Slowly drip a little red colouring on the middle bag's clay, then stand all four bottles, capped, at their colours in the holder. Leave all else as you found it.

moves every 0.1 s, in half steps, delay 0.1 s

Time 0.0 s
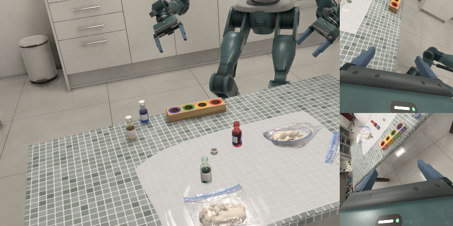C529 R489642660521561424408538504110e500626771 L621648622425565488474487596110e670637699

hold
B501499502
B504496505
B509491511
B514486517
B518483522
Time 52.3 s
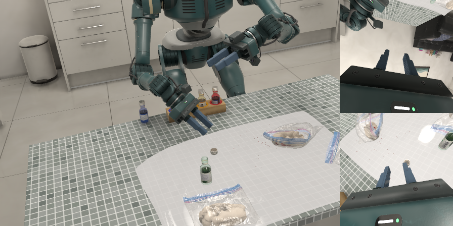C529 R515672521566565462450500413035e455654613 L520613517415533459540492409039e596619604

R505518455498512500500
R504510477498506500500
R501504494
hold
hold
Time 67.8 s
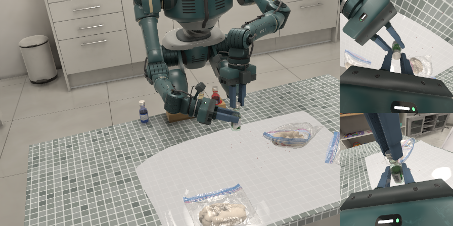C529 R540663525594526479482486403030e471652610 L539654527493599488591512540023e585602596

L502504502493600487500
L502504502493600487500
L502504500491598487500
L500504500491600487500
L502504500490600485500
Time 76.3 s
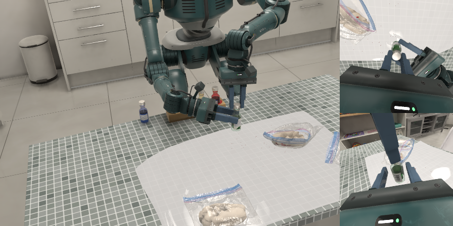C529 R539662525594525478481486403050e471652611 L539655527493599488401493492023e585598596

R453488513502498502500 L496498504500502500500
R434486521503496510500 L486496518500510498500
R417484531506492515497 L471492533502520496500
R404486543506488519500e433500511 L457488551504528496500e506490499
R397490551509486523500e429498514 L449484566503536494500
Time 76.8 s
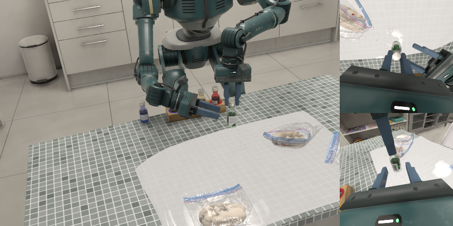C529 R522659531593534483486487402047e460654613 L534654532494599489400494502023e586598596

R392492558509486523500e424496518 L444484575503538494500
R392494560508488519500e424494526 L442488575506536495500
R392496564506488517500e425492534 L444492575506534495500
R393498566506490517500e426490538 L444492577504534496500
R393500566506490515500e430488544 L446494578504532496500
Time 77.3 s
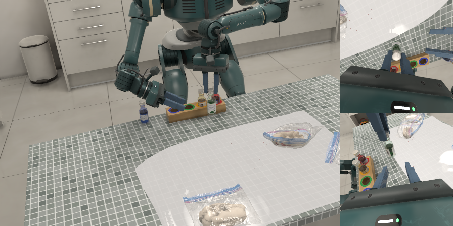C529 R493657547585552495499492400047e440653620 L519651552496600494406499535023e585596595

R393500566505492513500e417474549 L446496580504530496500
R393500568505492513500e407462554 L446496580506530495500
R394500566505492511500e404450559 L446498578506528497500
R396502564505492511500e412446560 L453502569504526498500
R404502561503494510500e426442556 L462508556502520498500
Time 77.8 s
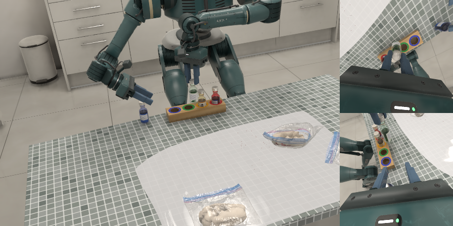C529 R465657565578562503506497400047e417645634 L504650573499600499420500560023e578595595

R425500548503494508500e449456546 L474512539502514500500
R449500534503496506500 L486514522502508500500
R474502517 L495510507
hold
hold
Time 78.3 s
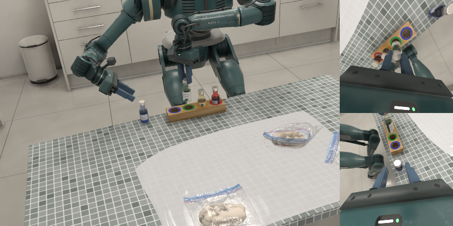C529 R450658574575566507510499400047e405636644 L500653580500600500426500567023e574597595

hold
hold
hold
hold
hold
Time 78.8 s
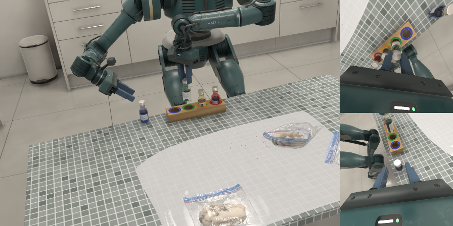C529 R450658574575566507510499400047e405636644 L500653580500600500426500567023e574597595

R506504499 L500502500
R512512499 L502508500
R520522500 L502514502
R526528499500500502500 L502518502498500502500
R528528499 L502522500
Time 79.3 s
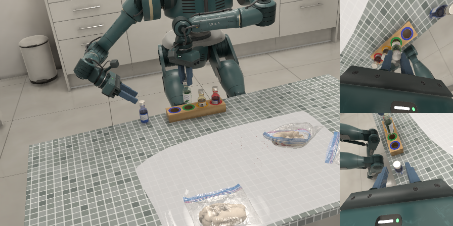C529 R453661574574566507510500400047e406637644 L500655580499600500426500567023e574598595

R524526499 L502524500
R516520500 L500524500
R510512501 L500526500
L500528500
L498528500
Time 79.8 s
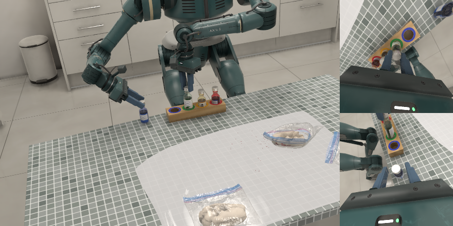C529 R458666574574567507510500401047e408639644 L500662580499600499426500567023e575601596

L498522500
R500500500502500500460 L500516500500500500519
R500500500502500500460
R500500500500500500460 L500502500
R500500500500500500466
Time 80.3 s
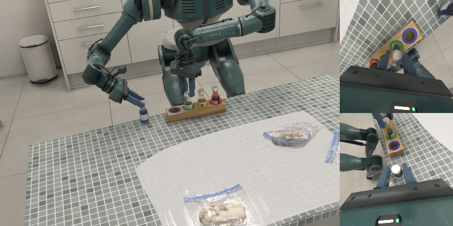C529 R458666574574567508510500400029e409639644 L500666581499600499426500567039e574604597

hold
hold
R500498500 L500498500
R500488500 L502488500
R504476502 L508476497498498498500
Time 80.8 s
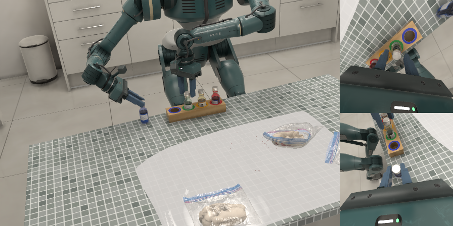C529 R458666574574567508510501400023e409639644 L500666581499600499426500567042e574604597

R516466500 L527466491491488495500
R530460499 L553460484483478492500
R546460499 L586464473470466487500
R556468500 L609474464460458484500
R563472501e516512480 L620478457454452487500
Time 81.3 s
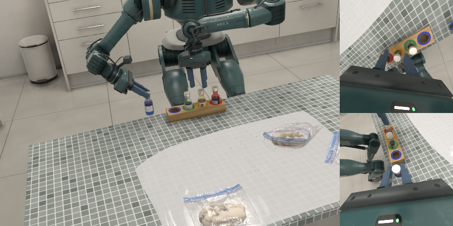C529 R466657574574567508510501401023e408638641 L514657576508598483415516550042e582598595

R563474505e518514480 L620478453453452489500
R563474507e516512478 L621476449449454491500
R561476507e516510478 L619476447447456496500
R555482506 L613476445448458500500
R545490507 L605478448448462502500
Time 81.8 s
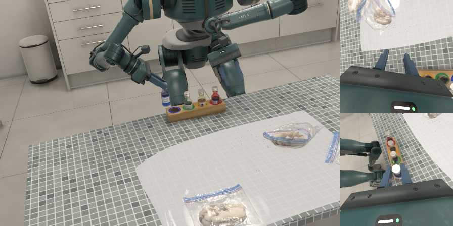C529 R482650576574567508510500400023e412641636 L547651563529580448406533498042e602591599

R529502505 L578482459460474500500
R514508502 L551488472474484501500
R504506502 L525494485486492500500
hold
L500500500
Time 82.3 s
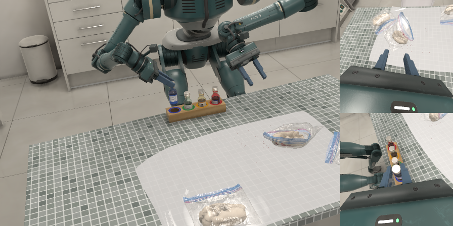C529 R488651577574567508510500400023e414643634 L562647555539564434408529473042e612590603

R500500500
hold
hold
R500504500
R500510500498500500500
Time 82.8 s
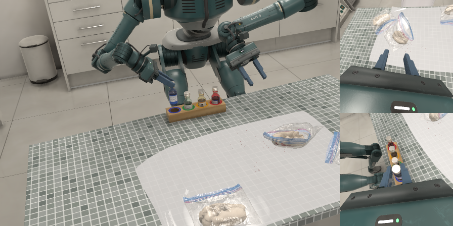C529 R488651577574567508510500400023e414643634 L562647555540564434408529473042e612591602

R498518502
R498522502
R500524500
R500524500
R498526500
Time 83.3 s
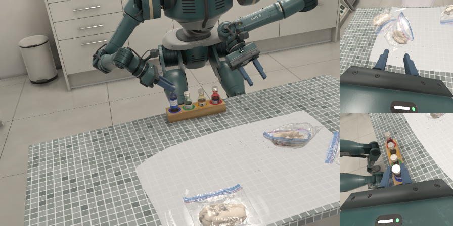C529 R488656577574567507510500401023e415644636 L562647555540564434408529473042e612590602

R498526500
R500528500
R500528500
R500524502
R500516502500500500521
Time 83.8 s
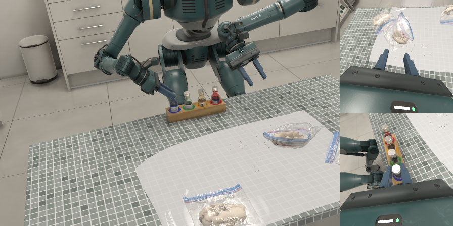C529 R487663577574567507510500400023e415645639 L562647555540564434408529473042e612590602

hold
R500504498500500500500
hold
hold
R500500500
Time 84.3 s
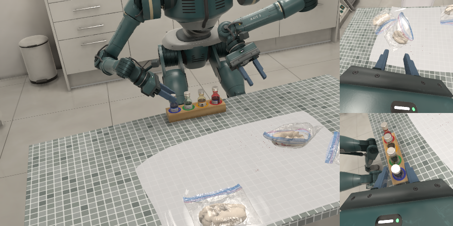C529 R488665577574567507510499401044e416645640 L562647555540564434408529473042e612591602

hold
R494494501
R486486500e496498502
R471472495
R459460490500500500516
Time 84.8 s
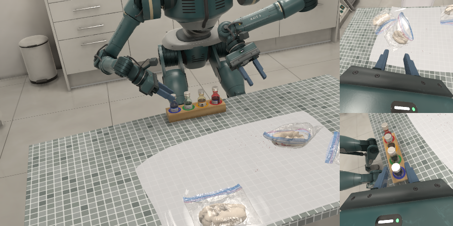C529 R485663577574567507510499401044e415645640 L562647555540564434408529473042e612591602

R446446486
R440440482
R440438480
R444442482
R456454485
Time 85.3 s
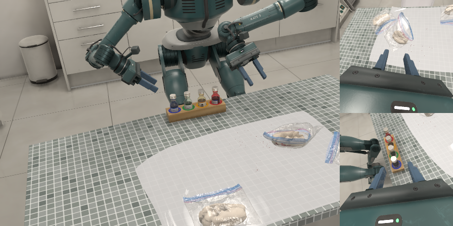C529 R471648572574567507510499400060e409638637 L562647555540564434408529473042e612591602

R473472489
R487486495
hold
R500500500
hold
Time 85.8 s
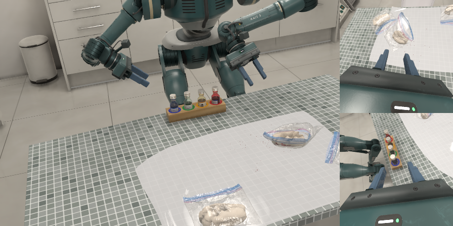C529 R465642571574567507510499401060e406634634 L562647555540564434408529473042e612591602

hold
hold
hold
hold
hold
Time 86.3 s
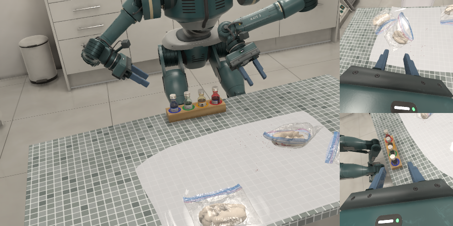C529 R465642570574567507510499400060e406634634 L562647555540564434408529473042e612591602

hold
hold
hold
hold
hold
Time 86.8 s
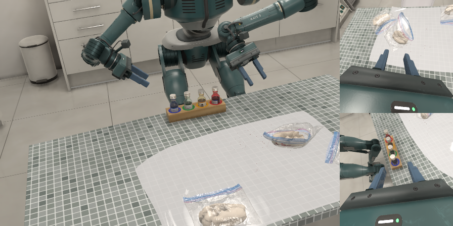C529 R465642570574567507510499400060e406634634 L562647555540564434408529473042e612591602

hold
hold
hold
hold
hold
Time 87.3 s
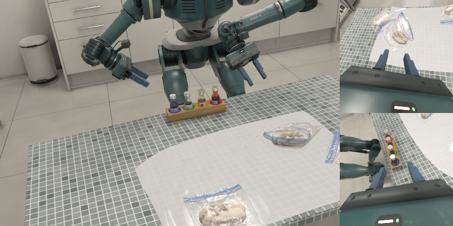C529 R465642570574567507510499400060e406634634 L562647555540564434408529473042e612591602

hold
hold
hold
hold
hold
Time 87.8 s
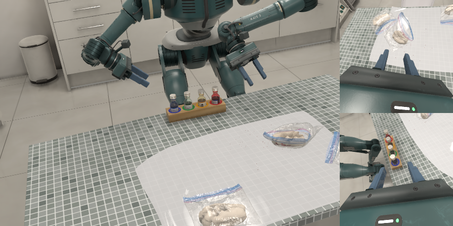C529 R465642570574567507510499400060e406634634 L562647555540564434408529473042e612591602

hold
hold
hold
hold
hold
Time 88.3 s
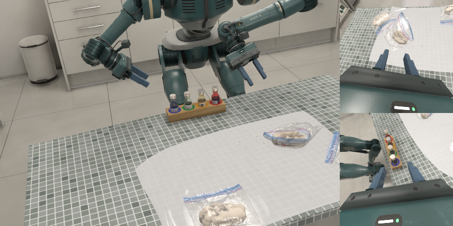C529 R465642570574567507510499400060e406634634 L562647555540564434408529473042e612591602

hold
hold
hold
hold
hold
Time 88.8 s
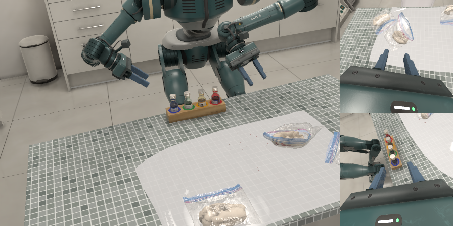C529 R465642570574567507510499400060e406634634 L562647555540564434408529473042e612591602

hold
hold
hold
hold
hold
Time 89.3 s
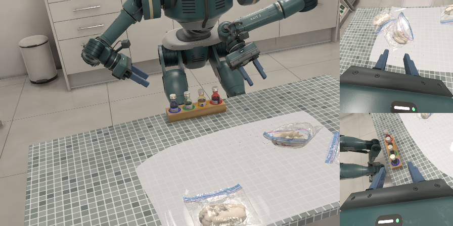C529 R465642570574567507510499400060e406634634 L562647555540564434408529473042e612591602

hold
hold
hold
hold
hold
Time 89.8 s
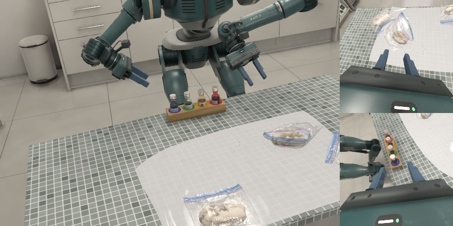C529 R465642570574567507510499400060e406634634 L562647555540564434408529473042e612591602

hold
hold
hold
hold
hold
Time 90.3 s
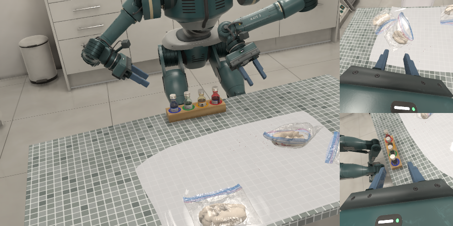C529 R465642570574567507510499400060e406634634 L562647555540564434408529473042e612591602

done
